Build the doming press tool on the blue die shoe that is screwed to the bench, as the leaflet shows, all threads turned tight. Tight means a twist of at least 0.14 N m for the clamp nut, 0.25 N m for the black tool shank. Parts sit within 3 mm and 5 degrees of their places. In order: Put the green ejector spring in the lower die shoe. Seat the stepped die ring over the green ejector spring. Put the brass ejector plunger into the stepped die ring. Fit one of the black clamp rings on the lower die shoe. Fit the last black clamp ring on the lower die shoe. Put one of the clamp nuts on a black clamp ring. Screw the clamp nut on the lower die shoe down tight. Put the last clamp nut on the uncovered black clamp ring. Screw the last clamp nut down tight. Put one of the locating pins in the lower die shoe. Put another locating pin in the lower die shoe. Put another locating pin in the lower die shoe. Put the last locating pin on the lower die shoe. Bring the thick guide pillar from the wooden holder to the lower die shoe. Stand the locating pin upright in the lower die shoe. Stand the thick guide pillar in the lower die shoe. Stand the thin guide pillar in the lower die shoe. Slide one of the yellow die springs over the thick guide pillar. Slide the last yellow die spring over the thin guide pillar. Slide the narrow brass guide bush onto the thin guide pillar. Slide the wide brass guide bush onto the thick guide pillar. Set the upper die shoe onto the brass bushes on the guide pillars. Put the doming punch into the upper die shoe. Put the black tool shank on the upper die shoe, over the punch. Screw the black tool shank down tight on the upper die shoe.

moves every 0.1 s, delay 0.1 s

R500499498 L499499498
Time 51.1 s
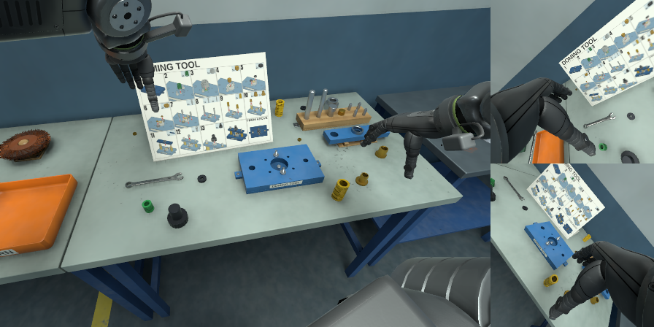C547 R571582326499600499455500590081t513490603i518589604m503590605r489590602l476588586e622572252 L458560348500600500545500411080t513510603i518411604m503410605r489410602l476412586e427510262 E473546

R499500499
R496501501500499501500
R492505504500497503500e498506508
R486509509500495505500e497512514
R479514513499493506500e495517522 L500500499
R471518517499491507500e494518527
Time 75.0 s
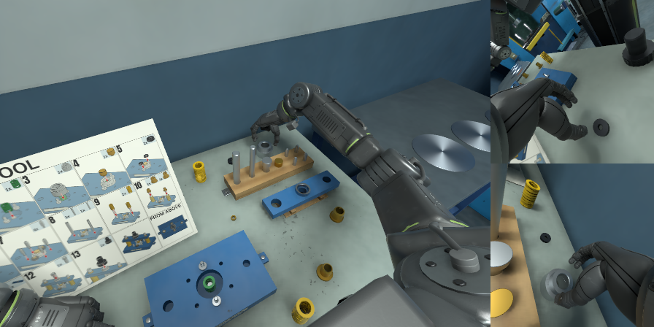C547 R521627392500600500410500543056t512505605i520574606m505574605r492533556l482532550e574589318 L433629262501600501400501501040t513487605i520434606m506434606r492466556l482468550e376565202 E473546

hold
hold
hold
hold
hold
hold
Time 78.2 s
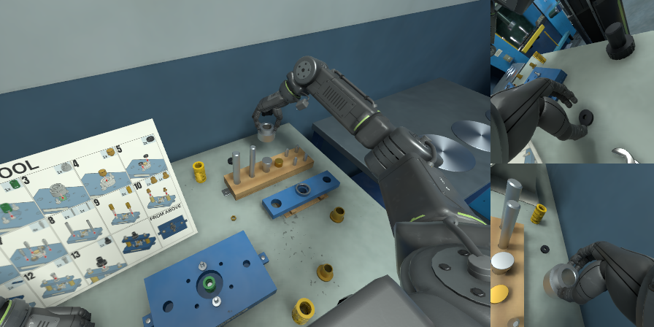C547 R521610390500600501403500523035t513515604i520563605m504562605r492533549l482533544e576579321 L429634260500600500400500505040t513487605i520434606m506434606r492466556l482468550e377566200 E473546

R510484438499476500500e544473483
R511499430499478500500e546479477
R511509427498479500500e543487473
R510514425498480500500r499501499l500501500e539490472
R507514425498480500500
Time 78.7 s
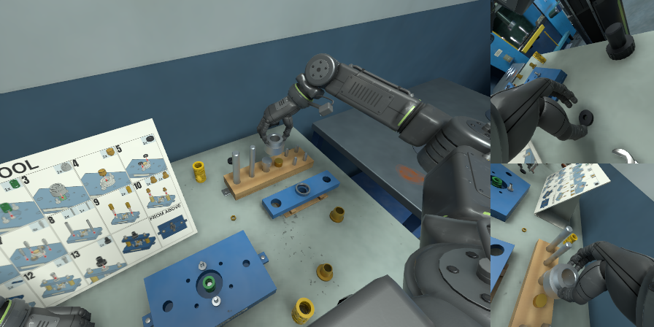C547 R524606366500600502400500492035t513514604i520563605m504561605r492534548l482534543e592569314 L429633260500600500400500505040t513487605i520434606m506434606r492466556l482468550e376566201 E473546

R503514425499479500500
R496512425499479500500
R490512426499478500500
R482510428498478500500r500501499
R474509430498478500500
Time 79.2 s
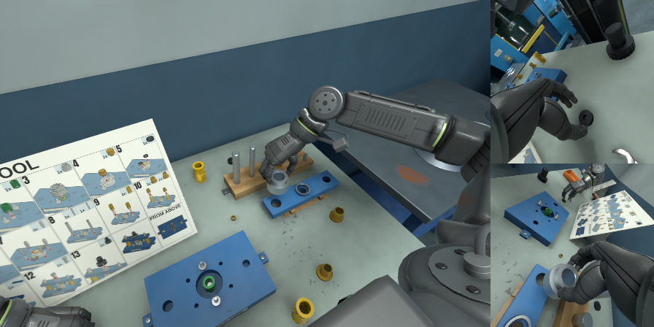C547 R523612337500600502407501465035t513514604i520563605m504561605r491535548l482535543e603566305 L429634261500600500400500505040t513487605i520434606m506434606r492466556l482468550e376566201 E473546

R466507433498479500500
R460506436499479500500
R455505439499480501500e466523525
R452504442500480501500e456524529
R450503443500480501500
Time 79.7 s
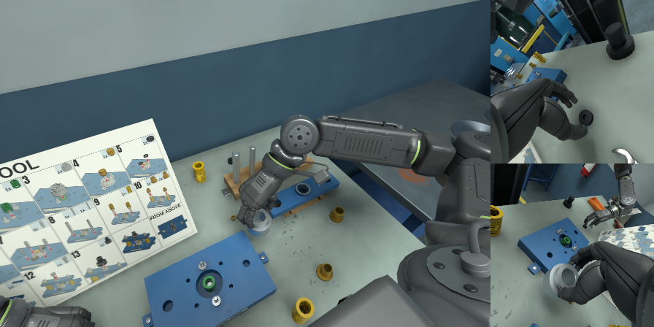C547 R508616312501600500420501439035t513514604i520563605m504561605r491536547l482535543e598571309 L429634261500600500400500505040t513487605i520434606m506434606r492466556l482468550e376566201 E473546

R450502444500480500500
R451503445499481501500e436523527
R454504448499483501500e436515524
R464510459500485501500
R476515472500488500500
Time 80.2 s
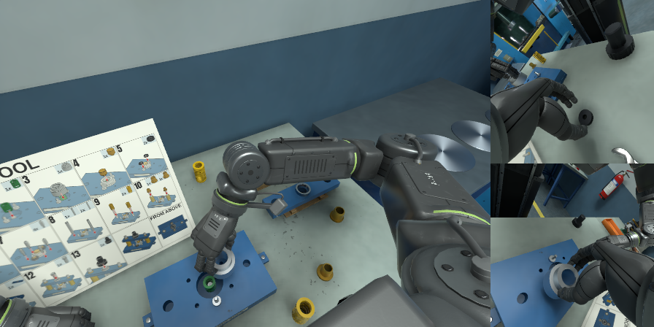C547 R489618291500600500439500421035t513514604i520563605m504561605r491536547l482535543e576581321 L429634261500600500400500505040t513487605i520434606m506434606r492466556l482468550e377566201 E473546

R488513485
hold
L502499500
hold
R501498499500500501500
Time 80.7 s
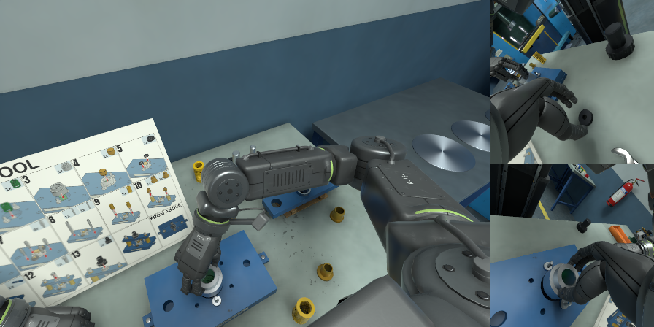C547 R484622286501600500446501416035t513514604i520563605m504561605r491536547l482535543e566584323 L429633261500600501400500505040t513487605i520434606m506434606r492466556l482468550e377566201 E473546

Rt502533489m501484494
hold
hold
R500499501
R500499502499500499500
R500501502
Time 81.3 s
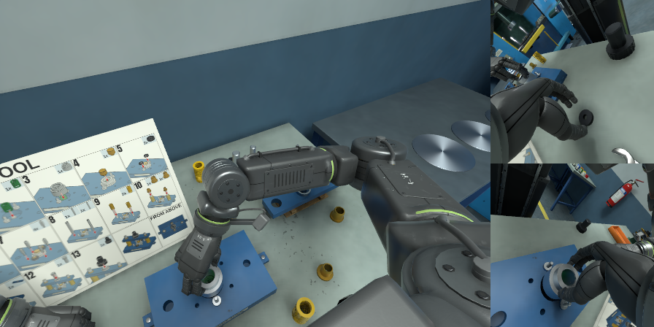C547 R484622286500600500446500416035t512514604i520563605m506562605r491536547l482535543e566584323 L429633261500600501400500505040t513487605i520434606m506434606r492466556l482468550e377566201 E473546

R500501500
R501503499
R501504499
R501505499
R501505499
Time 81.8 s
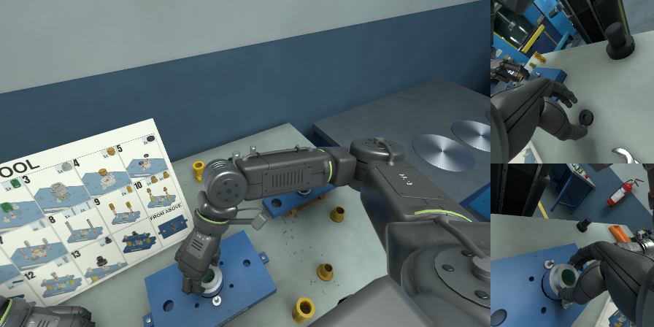C547 R484624287501600499446500416035t512514604i520563605m506562605r491536547l482535543e566585323 L429633261500600501400500505040t513487605i520434606m506434606r492466556l482468550e377566201 E473546

R501507499
R501510499
R501512499
R501512499t504533489
R501508499
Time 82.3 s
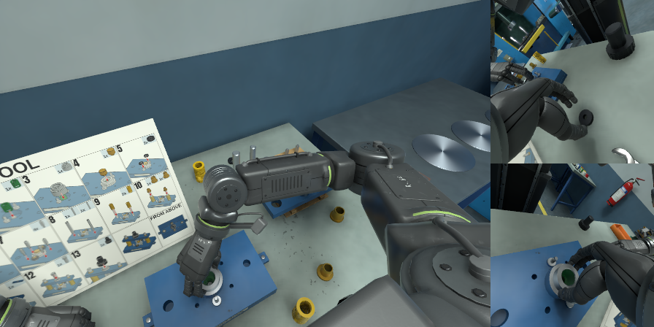C547 R484628287501600499446500416035t512514604i520563605m506562605r491536547l482535543e566587322 L429633261500600501400500505040t513487605i520434606m506434606r492466556l482468550e377566201 E473546

hold
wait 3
R501500500t502517497i499491499m499491498
Rt500501500i500499500m500499500
Rt500499500i500501500m500501500
Rt500499500i500501500m500501500
